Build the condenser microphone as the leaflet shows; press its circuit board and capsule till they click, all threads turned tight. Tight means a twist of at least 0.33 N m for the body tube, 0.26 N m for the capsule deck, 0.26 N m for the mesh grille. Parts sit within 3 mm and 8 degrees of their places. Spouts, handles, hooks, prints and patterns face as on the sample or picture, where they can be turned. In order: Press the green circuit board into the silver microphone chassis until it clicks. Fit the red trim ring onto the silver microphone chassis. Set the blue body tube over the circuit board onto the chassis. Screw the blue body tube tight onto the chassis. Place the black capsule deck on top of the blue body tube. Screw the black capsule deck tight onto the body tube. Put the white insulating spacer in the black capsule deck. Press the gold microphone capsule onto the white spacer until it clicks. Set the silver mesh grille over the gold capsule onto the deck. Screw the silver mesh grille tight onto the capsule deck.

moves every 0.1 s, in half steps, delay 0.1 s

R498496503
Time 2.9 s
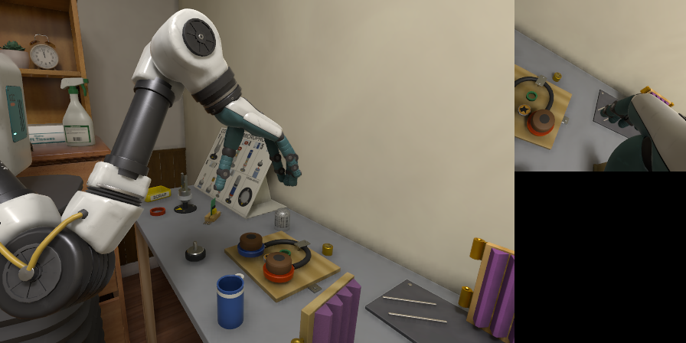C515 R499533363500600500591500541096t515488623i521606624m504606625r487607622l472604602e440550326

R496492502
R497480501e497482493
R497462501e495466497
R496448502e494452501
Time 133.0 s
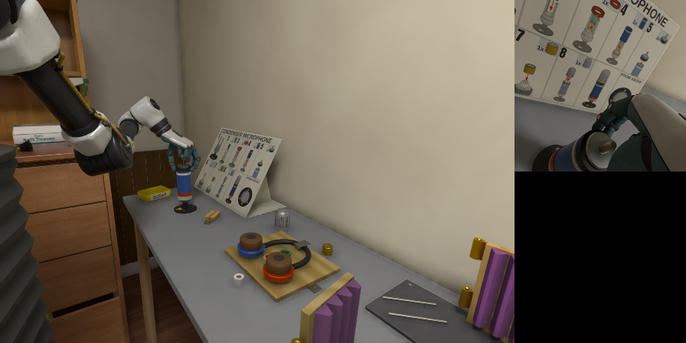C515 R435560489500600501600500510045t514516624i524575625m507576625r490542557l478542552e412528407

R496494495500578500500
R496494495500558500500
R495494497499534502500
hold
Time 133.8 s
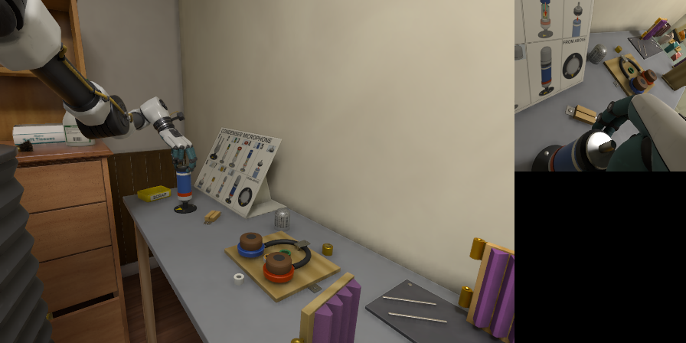C515 R435560489500600500586500449045t515516624i524575625m507576625r490543556l478542551e406512421

R497496498499474502500t500498500i500502500m500502500
R497496498499454502500t500496500i500503500m500504500
R497496498500430500500t500496500i500503500
R498498496500412500500
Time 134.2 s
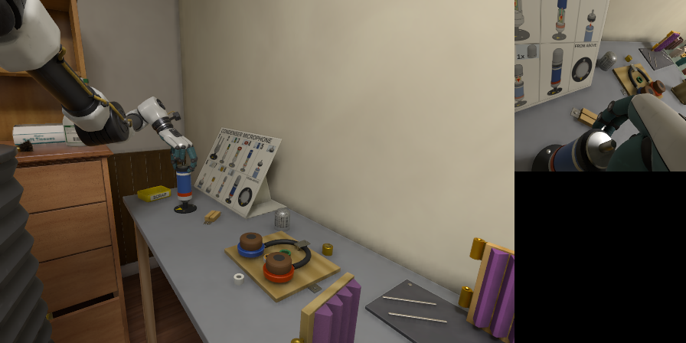C515 R435560489500600500594500465050t515514624i524578625m507579626r490543556l478542551e407517417

R499498494500398500500t500499500
R501496496500392500500
R499496497500388500500m500501500r500500503l500499504
R499496497500388500500r500499504l500499503
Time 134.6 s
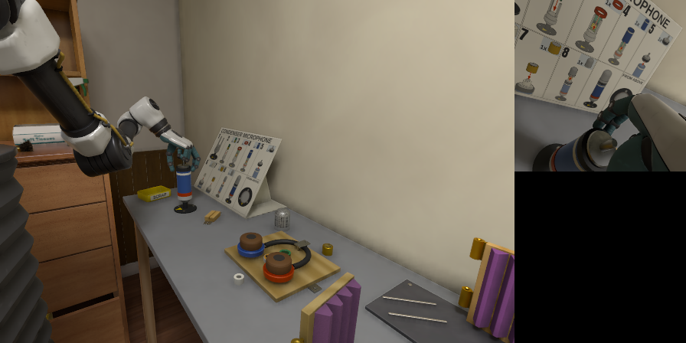C515 R435560489500600500595500531054t515512624i524580626m507581626r490543556l478542551e415532402

R499496497500390500500t500501500i499501500r500498507l501498506
R498496499500390500500r500499504l500500503
R498496499500388500500r500500504l500501503
R498496499499390502500r500500502l500500502
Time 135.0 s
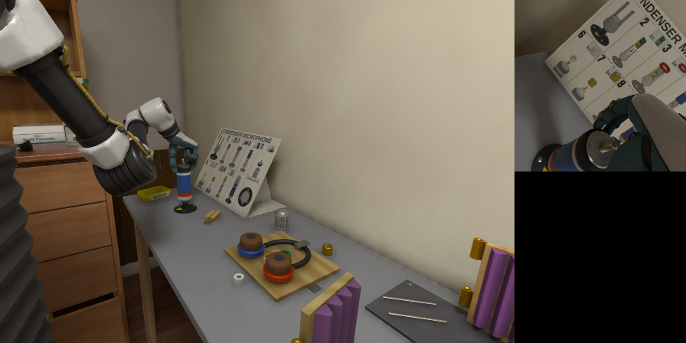C515 R435560488501600499545500589054t515512624i524581626m507582626r490541562l478540556e434535390

R498496499501394503500r500500502
R498494499501400503500r500500502
R500496500499404502500r500500502l501500501
R500494500499406502500r500499501l501500501
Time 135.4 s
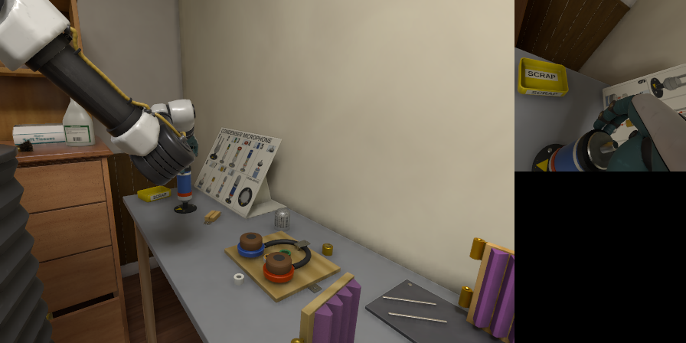C515 R435560488501600500472500596054t515512624i523581626m507582626r490541565l478540558e454526387

R500496500499408502500r500499501
R500496500499408502500l500499501
R500496500499408502500
R498494499499410502500
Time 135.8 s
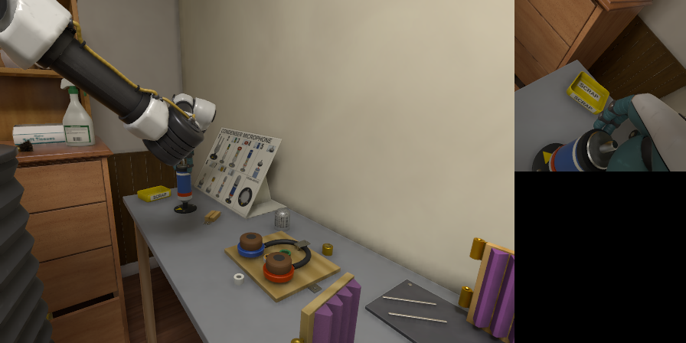C515 R435560488501600500424501565054t515512624i523581626m507582626r490540566l479540559e454518397

R498494499500414500500
R497494498500428500500
R498494496500444500500
R499494494500468500500
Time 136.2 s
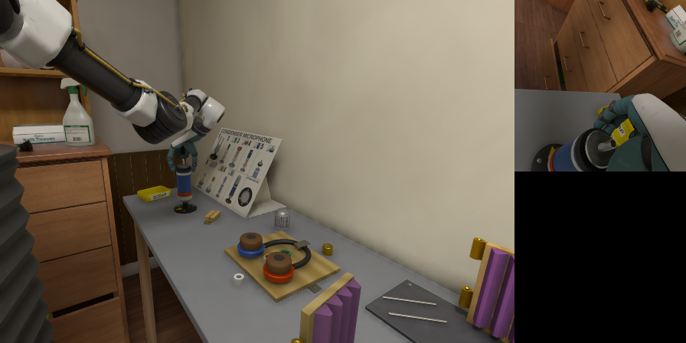C515 R435560489500600500400500504054t515512624i523581626m507582626r490540566l478539560e441510414

hold
R499496494
hold
hold
